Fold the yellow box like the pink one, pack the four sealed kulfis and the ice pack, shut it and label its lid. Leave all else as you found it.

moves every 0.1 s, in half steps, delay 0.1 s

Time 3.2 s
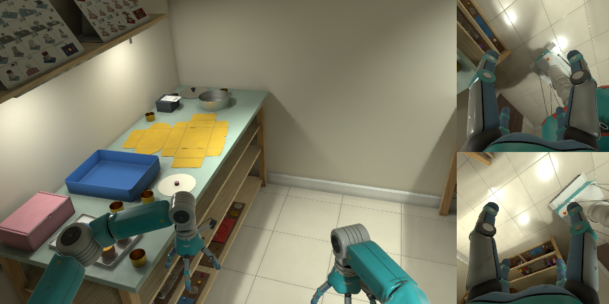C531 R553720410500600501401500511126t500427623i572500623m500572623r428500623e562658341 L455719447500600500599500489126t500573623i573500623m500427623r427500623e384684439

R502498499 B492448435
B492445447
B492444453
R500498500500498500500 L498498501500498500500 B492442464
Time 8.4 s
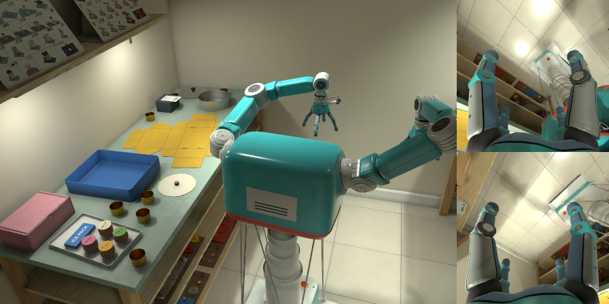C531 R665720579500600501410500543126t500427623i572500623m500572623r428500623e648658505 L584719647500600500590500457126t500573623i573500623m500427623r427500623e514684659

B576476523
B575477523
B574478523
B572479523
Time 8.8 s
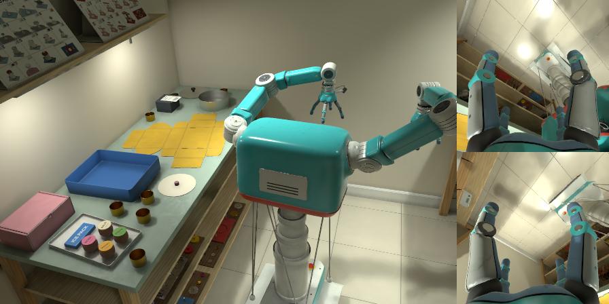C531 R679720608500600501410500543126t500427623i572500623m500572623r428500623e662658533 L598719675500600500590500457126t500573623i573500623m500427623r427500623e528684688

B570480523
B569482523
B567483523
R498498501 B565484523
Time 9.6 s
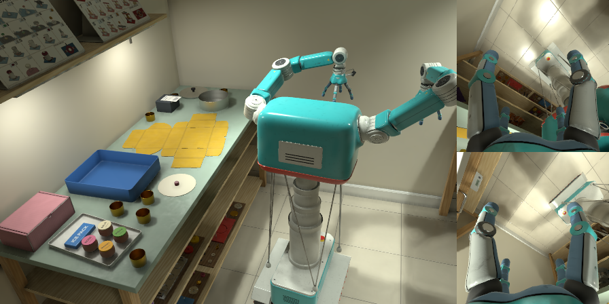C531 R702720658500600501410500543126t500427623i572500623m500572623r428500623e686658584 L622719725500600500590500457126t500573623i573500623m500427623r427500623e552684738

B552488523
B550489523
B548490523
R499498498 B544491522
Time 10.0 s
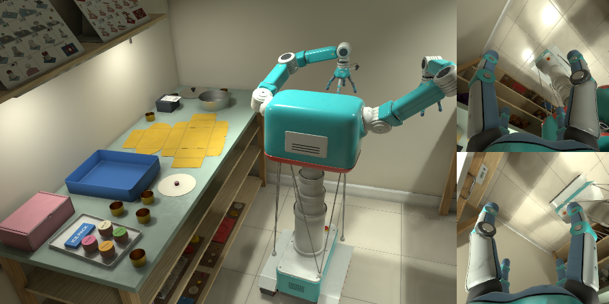C531 R712720677500600501410500543126t500427623i572500623m500572623r428500623e696658604 L631719745500600500590500457126t500573623i573500623m500427623r427500623e561684759

B541491522
B538492523
B535492523
B532493523
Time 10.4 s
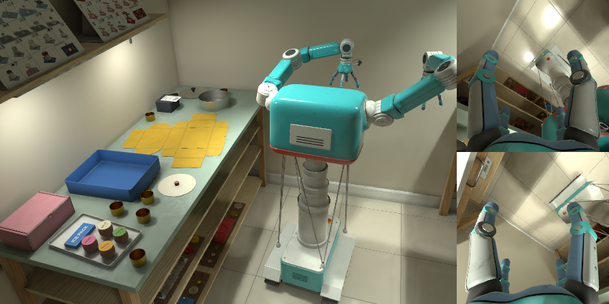C531 R719720692500600501410500543126t500427623i572500623m500572623r428500623e703658620 L639719760500600500590500457126t500573623i573500623m500427623r427500623e569684774

B529493523
B525494523
B521494523
B518494522
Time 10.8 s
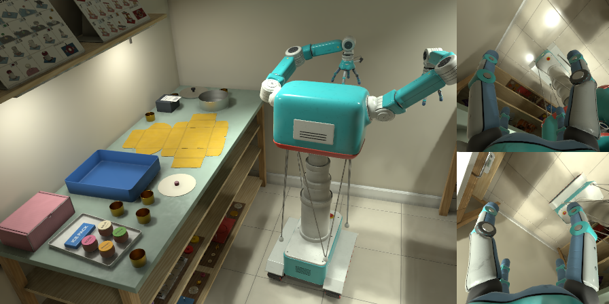C531 R724720704500600500410500543126t500427623i572500623m500572623r428500623e709658631 L643719771500600500590500457126t500573623i573500623m500427623r427500623e574684786

B515495519
B512495516
B508496512
B505496509
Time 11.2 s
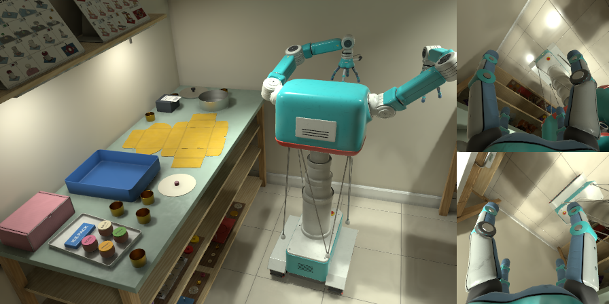C531 R726720712500600501409500541126t500427623i572500623m500572623r428500623e713658639 L644719777500600500591500459126t500573623i573500623m500427623r427500623e575684791

B502496507
B501496508
B501497511
B502497516
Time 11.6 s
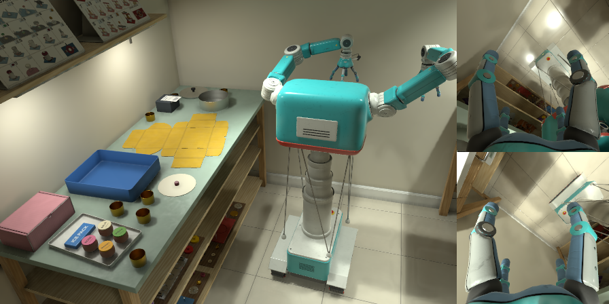C531 R726720715500600501408500539126t500427623i572500623m500572623r428500623e714658643 L643719779500600500592500461126t500573623i573500623m500427623r427500623e574684792

B503498523
L497498499 B504498530
B505499536
L498498501 B506500541
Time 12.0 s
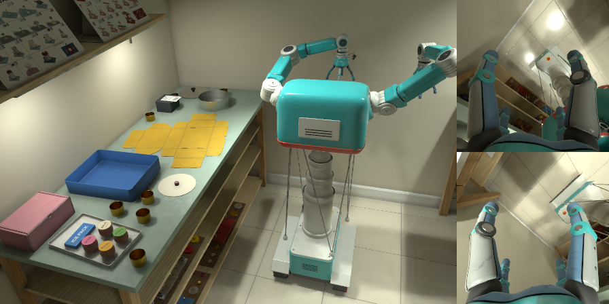C531 R725720725500600501405500532126t500427623i572500623m500572623r428500623e718658651 L637719782500600500595500467126t500573623i573500623m500427623r427500623e568684791

B507501547
R498498501 B507502553
B508504557
R498498501 B509506560
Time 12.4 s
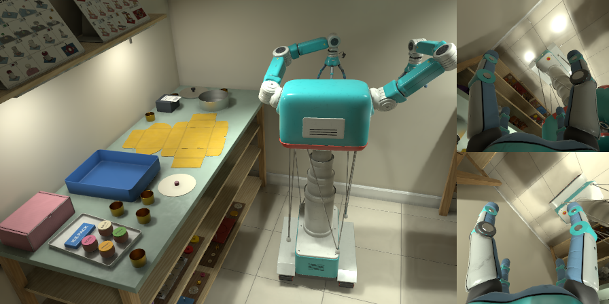C531 R721720745500600501402500519126t500427623i572500623m500572623r428500623e724658670 L626719790500600500598500481126t500573623i573500623m500427623r427500623e557684789

L498498501 B510507563
B510509564
B510511564
B511513563
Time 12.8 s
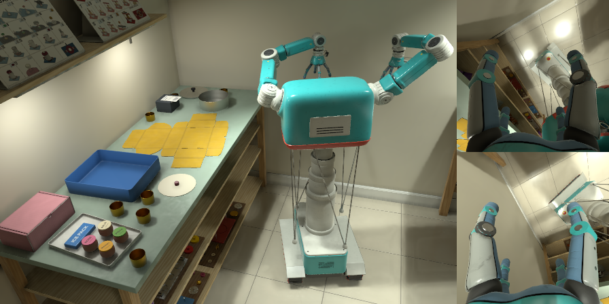C531 R709720774500600501400500498126t500427623i572500623m500572623r428500623e727658700 L606719798500600500600500502126t500573623i573500623m500427623r427500623e540684783

B511516564
B512518566
B514520568
R498498501 B515522567
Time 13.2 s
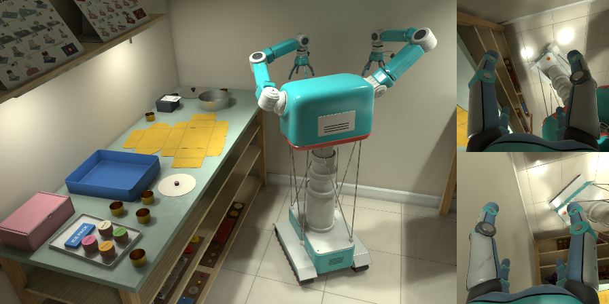C531 R689720803500600501403500475126t500427623i572500623m500572623r428500623e724658735 L584719802500600500597500525126t500573623i573500623m500427623r427500623e523684772

B515524567
B515527566
B515529565
L497498499 B514531566
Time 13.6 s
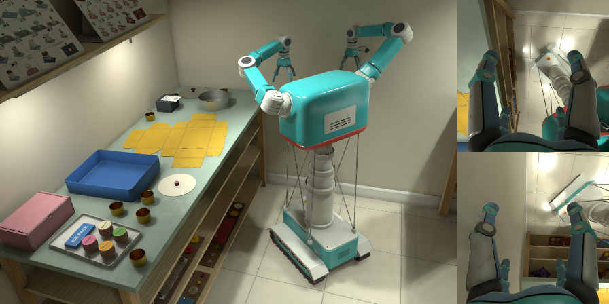C531 R659720829500600500413500451126t500427623i572500623m500572623r428500623e711658772 L558719802500600500587500549126t500573623i573500623m500427623r427500623e507684757

B514534566
Rt500490497 B514535565
Rt500485495 B513536567
Rt500480493 B513536568
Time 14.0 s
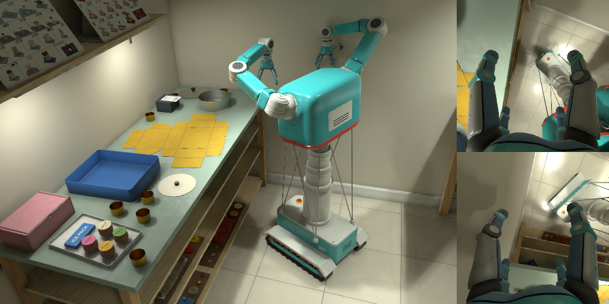C531 R625720844500600499425499434117t500442628i572500623m500572623r428500623e689658803 L533719795500600500573500568126t500573623i573500623m500427623r427500623e494684740

R500498519t500476491 B513537565
Rt500474489 B512538562
Rt500474488 B511539559
Rt500476489 B510541553
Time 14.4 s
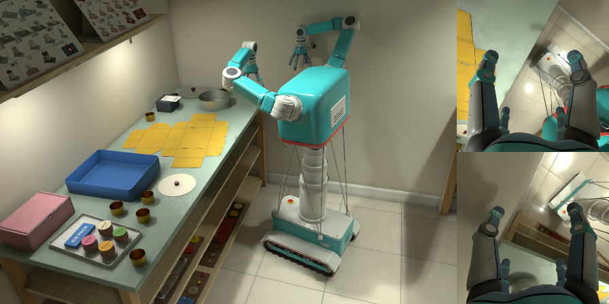C531 R588720854500600500443500418126t500433625i572500623m500572623r428500623e660658828 L511719784500600500555500584126t500573623i573500623m500427623r427500623e486684720

R510502508500502500500t500480490 B498500502
Rt500474488 L510494501
Rt500473487
Rt500477487
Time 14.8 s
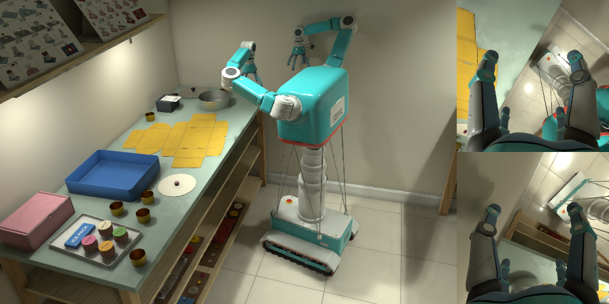C531 R588720853500600499441499419126t500429624i572500623m500572623r428500623e657658830 L510719785500600500556500583126t500573623i573500623m500427623r427500623e484684720

hold
hold
Rt500479488
hold
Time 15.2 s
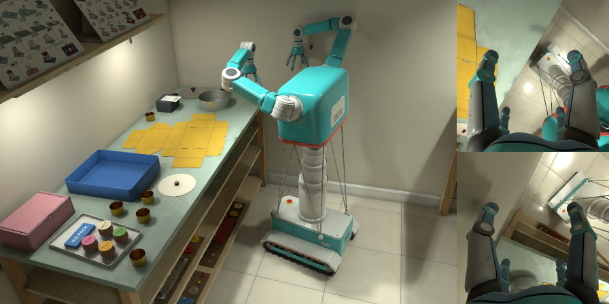C531 R588720853499600499442499418126t500427623i572500623m500572623r428500623e656658831 L510719784500600500555500584126t500573623i573500623m500427623r427500623e485684718

R505496511
hold
R501498502500500500500
hold
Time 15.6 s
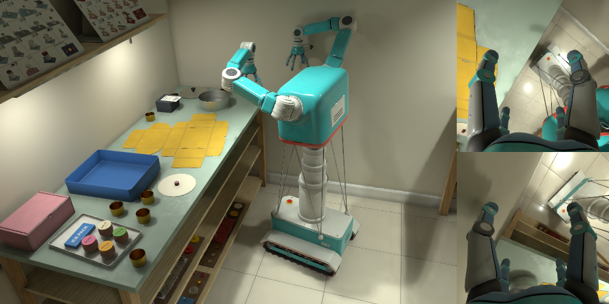C531 R588720852499600498442498418126t500427622i572500623m500572623r428500623e656658831 L510719784500600500555500584126t500573623i573500623m500427623r427500623e485684718

hold
R505498508t500485492
Rt500486492
Rt500487493 B499500500
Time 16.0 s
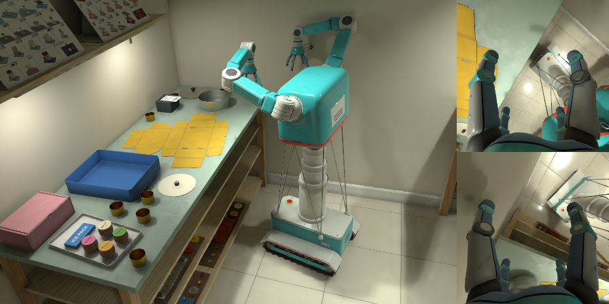C531 R587720852499600498442497418126t500423622i572500623m500572623r428500623e656658831 L510719783500600500555500584126t500573623i573500623m500427623r427500623e485684718

Rt500488492 B491500500
Rt500488493 B477500500
Rt500489493 B463500500
B452500501
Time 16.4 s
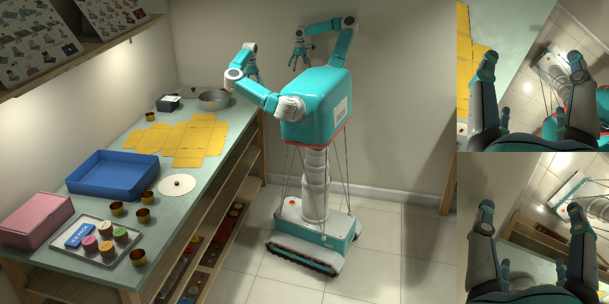C531 R592721849499600498442498418126t500421621i572500623m500572623r428500623e660658828 L516719781500600500555500584126t500573623i573500623m500427623r427500623e489684716

Rt500495497 B445500501
Rt500503502 B443500502
Rt500511506 B445500502
Rt500512506 B451500502
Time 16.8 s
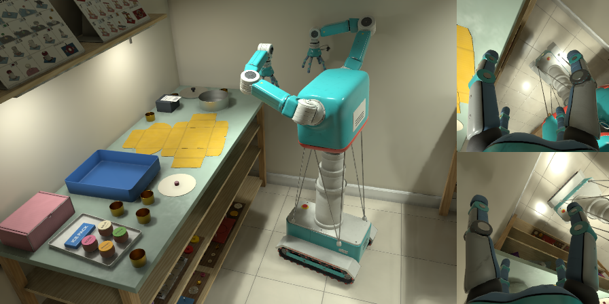C531 R613721836499600499442498418126t500416618i572500623m500572623r428500623e679658816 L536719768500600500555500584126t500573623i573500623m500427623r427500623e508684703

B461500502
B475499502
B490499503
B498499507
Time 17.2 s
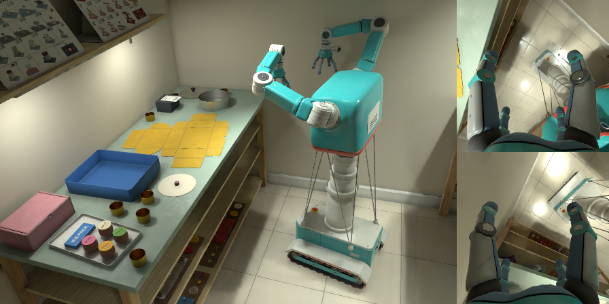C531 R625720828499600499443498418126t500426623i572500623m500572623r428500623e693658807 L548719759499600500555500584126t500573623i573500623m500427623r427500623e522684694

Rt500501500 B500499514
B500500524
B500500532
R499498498 B500501541
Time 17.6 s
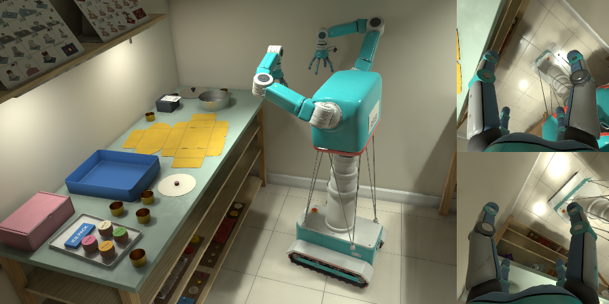C531 R618720829499600499447498415126t500428623i572500623m500572623r428500623e689658809 L545719756500600500550500586126t500573623i573500623m500427623r427500623e523684690

L497500499 B501502551
B501503559
L499498498 B501505564
R498498501 B500507569
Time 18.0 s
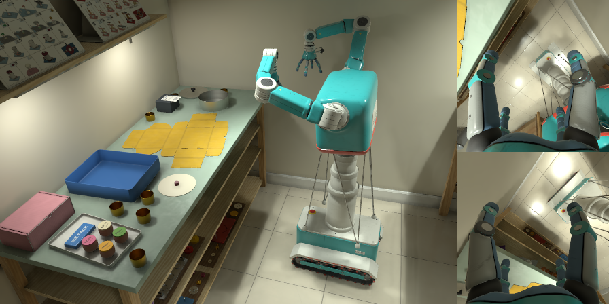C531 R598721827500600498460498408126t500428623i572500623m500572623r428500623e673658818 L537719743500600500537500593126t500573623i573500623m500427623r427500623e525684676

R497498499 L499498498 B500508574
B500511578
B500513579
B500515580
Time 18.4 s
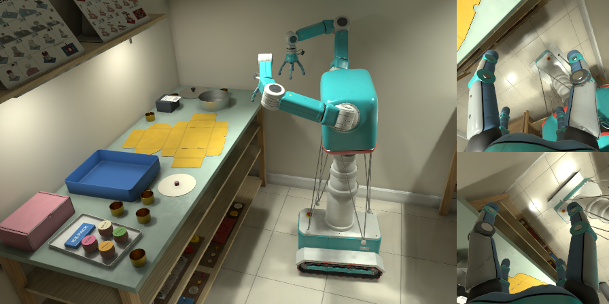C531 R570721819500600498481498402126t500428623i572500623m500572623r428500623e645658827 L529719724500600500515500599126t500573623i573500623m500427623r427500623e531684656

B500518581
B501520580
B502522580
B503525577
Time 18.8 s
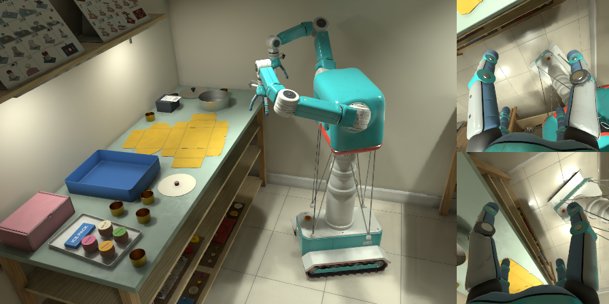C531 R543721804500600498505498400126t500428623i572500623m500572623r428500623e615658829 L526719702500600500492500600126t500573623i573500623m500427623r427500623e544684637

R499498498 L499498498 B503527571
B504529562
B504531554
R500498500 B504533544
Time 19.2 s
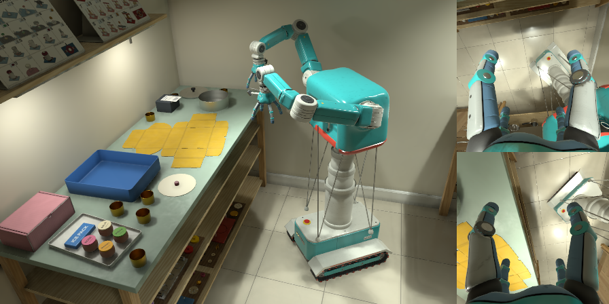C531 R521721783501600498527498404126t500428623i572500623m500572623r428500623e584658824 L526719680500600500469500595126t500573623i573500623m500427623r427500623e560684620

B503535537
R504498502 B503537530
L501498502 B502538523
B502539514
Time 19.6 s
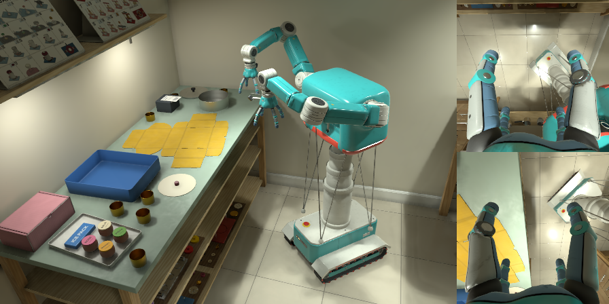C531 R510721771501600499539498408126t500428623i572500623m500572623r428500623e566658818 L528719669500600500458500591126t500573623i573500623m500427623r427500623e569684613

B501540509
hold
hold
hold
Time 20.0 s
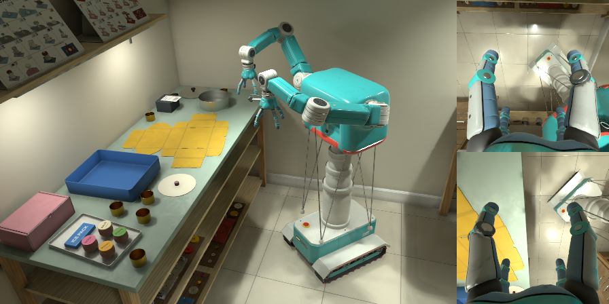C531 R508721769501600499540498409126t500428623i572500623m500572623r428500623e562658817 L528719667500600500457500590126t500573623i573500623m500427623r427500623e571684612

hold
B500500500
Li504500498r496500498
Li511500494r489500494
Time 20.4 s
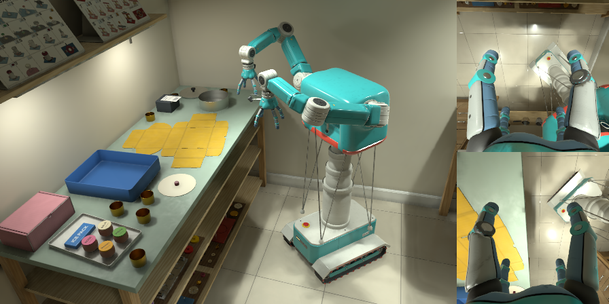C531 R508721769501600499540498408126t500428623i572500623m500572623r428500623e563658817 L527719667500600500457500590126t500573623i573500623m500427623r427500623e571684612

Li515500491r484500491
R500498500 Li518500488r482500488
L502498499i514500491r486500491
Li509500494r491500493
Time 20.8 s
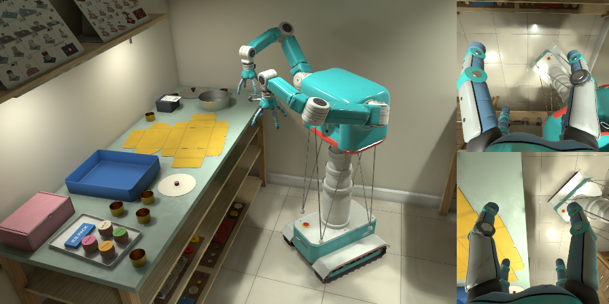C531 R508721769501600499540498408126t500428623i572500623m500572623r428500623e563658817 L527719667500600500457500590126t500573623i590500613m500427623r410500613e571684612

Li504500497r496500497
hold
hold
Ri504500498r496500498
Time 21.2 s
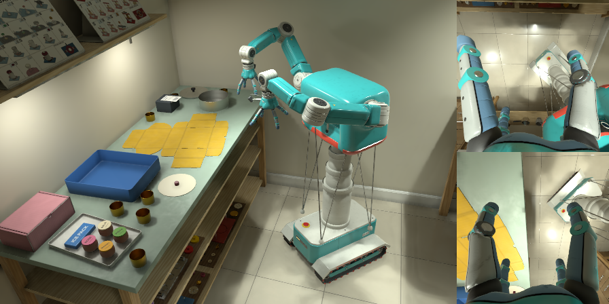C531 R508721769501600499540498408126t500428623i572500623m500572623r428500623e562658817 L528719667500600500457500590126t500573623i596500609m500427623r404500608e571684611

Ri512500494r488500494
Ri512500494r488500494
Ri515500491r485500491
Ri513500491r487500491
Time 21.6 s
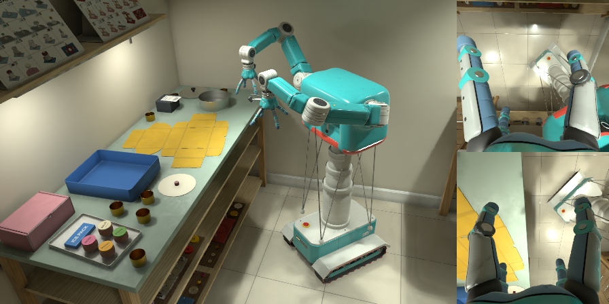C531 R508721769501600499540498408126t500428623i583500618m500572623r417500618e562658817 L528719667500600500457500590126t500573623i596500609m500427623r404500609e571684611

Ri511500492r489500492
hold
L501496502
Rt500504500i501500499m500496500 L501498497t500496500m500504500
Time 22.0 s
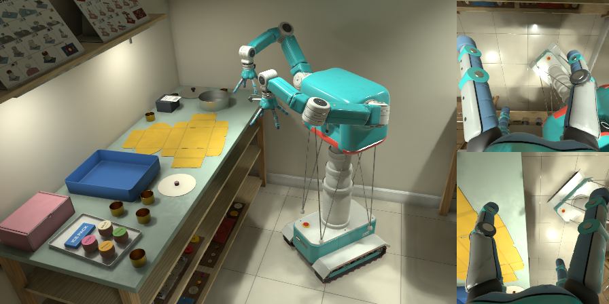C531 R508721769501600499540498409126t500428623i596500609m500572623r404500609e562658817 L528719667500600500457500590126t500573623i596500609m500427623r404500609e571684611

Rt500512500m500488500 L495506470501500502500t500488500m500512500e513490475
Rt500512500 L490514435503500501500t500488500m500512500e524494449
R503496501t500510500m500490500 L486518407504498502500t500490500m500511500
Rt500507500m500490500 L484522396504498502500t500493500m500511500
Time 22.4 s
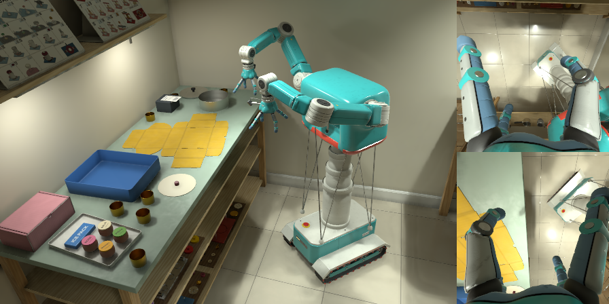C531 R508721769501600499540498409108t500439623i596500609m500561624r404500609e562658816 L526721658499600501456499590108t500561623i596500609m500439624r404500609e573683606

Rt500505500m500489500 L483524392504500502500t500495500m500511500
Rt500505500m500490500 L482524390504500502500t500495500m500511500
Rt500506500m500489500 L482522390504498502500t500494500m500511499
Rt500507500m500489497 L483522392504498502500t500493499m500511495
